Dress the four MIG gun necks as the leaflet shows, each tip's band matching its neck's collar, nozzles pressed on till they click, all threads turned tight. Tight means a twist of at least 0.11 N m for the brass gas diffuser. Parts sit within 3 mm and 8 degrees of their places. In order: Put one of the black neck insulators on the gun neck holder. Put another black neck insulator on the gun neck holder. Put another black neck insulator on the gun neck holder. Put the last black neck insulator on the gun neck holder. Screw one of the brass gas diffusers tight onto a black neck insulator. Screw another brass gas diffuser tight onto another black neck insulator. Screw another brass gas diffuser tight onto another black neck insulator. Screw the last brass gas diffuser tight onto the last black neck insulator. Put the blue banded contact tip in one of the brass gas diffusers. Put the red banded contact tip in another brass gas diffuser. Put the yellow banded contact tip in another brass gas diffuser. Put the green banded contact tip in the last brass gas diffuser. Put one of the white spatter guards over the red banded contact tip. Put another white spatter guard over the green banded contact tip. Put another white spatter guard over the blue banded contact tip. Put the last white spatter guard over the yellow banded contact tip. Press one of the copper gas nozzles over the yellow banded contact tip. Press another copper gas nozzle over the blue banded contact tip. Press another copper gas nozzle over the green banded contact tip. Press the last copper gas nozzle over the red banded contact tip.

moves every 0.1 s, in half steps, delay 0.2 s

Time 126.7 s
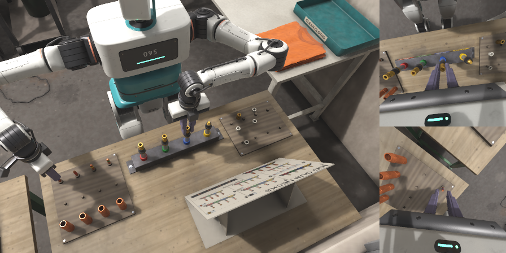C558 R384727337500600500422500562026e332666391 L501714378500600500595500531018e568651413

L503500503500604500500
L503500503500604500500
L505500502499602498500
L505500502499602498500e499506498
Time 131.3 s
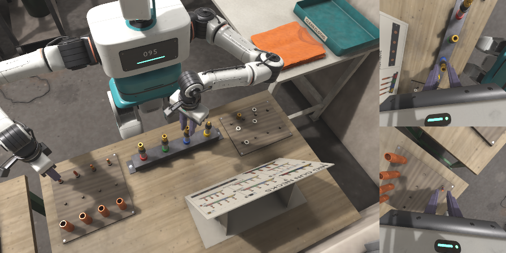C558 R384727337500600500422500562026e332665391 L501714378500600500421500562027e567662410

hold
hold
L504500498500506500500
L504500498500530500500
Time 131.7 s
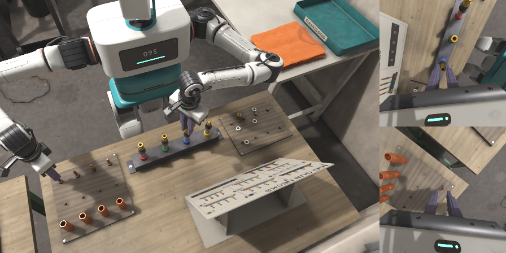C558 R384727337500600500422500562026e332665391 L501714378500600500421500562018e567662410

L504500498499552498500
L502500499497540499500
hold
hold
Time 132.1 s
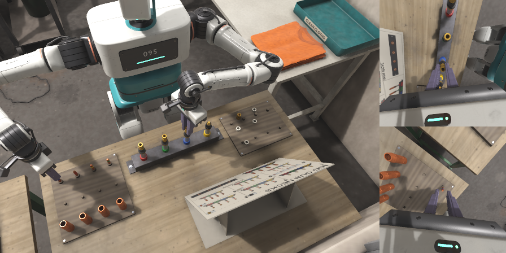C558 R384727337500600500422500562026e332665391 L501714378500600500438500579017e567663410

L502500499500504500513
hold
hold
hold
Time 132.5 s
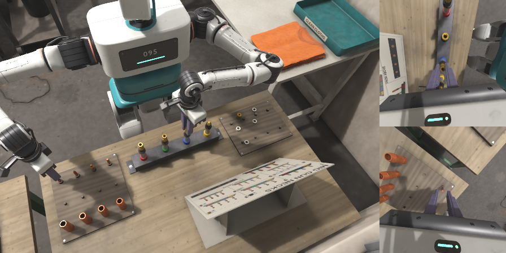C558 R384727337500600500422500562026e332665391 L501714378500600500440500580017e567663410

hold
hold
L500498500500500500500
L500492500
L500482500
